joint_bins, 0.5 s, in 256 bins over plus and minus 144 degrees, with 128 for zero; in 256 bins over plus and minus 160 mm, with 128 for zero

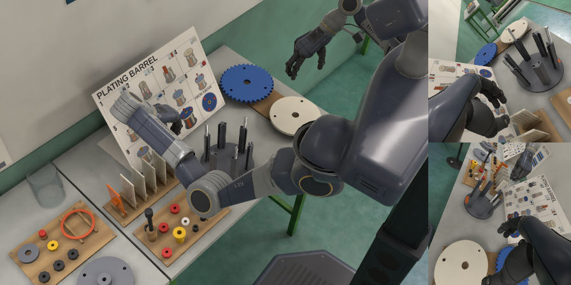R joints 90 45 -72 111 80 -95 -49, 364 -278 234, 0 0 -100, 47 88 0, 84, tips 15 -3 124, 24 96 125, 6 96 125, -10 40 66, -21 39 60. L joints 19 51 -30 54 61 -97 -83, 557 146 170, 0 0 -100, 7 100 0, 19, tips 15 -30 124, 24 -64 125, 6 -63 125, -10 -41 65, -21 -39 59. Torso joints 718. Base. Camera -102 819 1331, 37 -50 -78, -79 -61 2

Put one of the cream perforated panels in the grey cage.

128 128 128 128 128 128 128 222 128 128 128 128 128 128 128 128 128 128 128 128 128 128 128 128 128 128 127 128 128 126 52 128 128 128 128 128 128 128 128 128 128 128 128 128 128 128 128 128 128 128
